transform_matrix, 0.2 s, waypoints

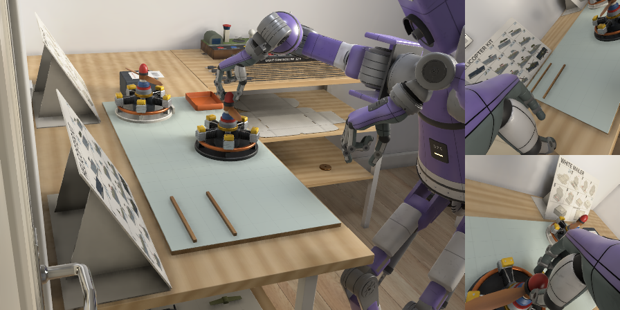R 383 -454 170, 2 0 -100, 44 -90 1, 21, tips 15 29 124, 24 65 126, 5 64 125, -11 43 55. L 462 70 214, 0 0 -100, -65 76 0, 18, tips 15 -25 125, 15 -70 126, 6 -44 74, -10 -40 66. Base. Camera 1300 679 675, -58 -70 -43, -79 62 6
right matrix: 0.896 0.444 0.022 0.383 0.444 -0.896 0.000 -0.454 0.020 0.010 -1.000 0.170; gripper: 0.021; thumb: 0.015 0.029 0.124; index: 0.024 0.065 0.126; middle: 0.005 0.064 0.125; ring: -0.011 0.043 0.055
left matrix: -0.760 -0.650 -0.002 0.462 -0.650 0.760 -0.002 0.070 0.003 -0.001 -1.000 0.214; gripper: 0.018; thumb: 0.015 -0.025 0.125; index: 0.015 -0.070 0.126; middle: 0.006 -0.044 0.074; ring: -0.010 -0.040 0.066
base: 0.000 0.000 0.000

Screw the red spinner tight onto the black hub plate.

right matrix: 0.870 0.493 0.008 0.385 0.493 -0.870 0.003 -0.455 0.009 0.001 -1.000 0.170; gripper: 0.006; thumb: 0.015 0.030 0.124; index: 0.024 0.064 0.126; ring: -0.011 0.044 0.055
left matrix: -0.766 -0.643 -0.001 0.462 -0.643 0.766 -0.002 0.071 0.002 -0.001 -1.000 0.213; gripper: 0.017; middle: 0.006 -0.043 0.074; ring: -0.010 -0.040 0.065
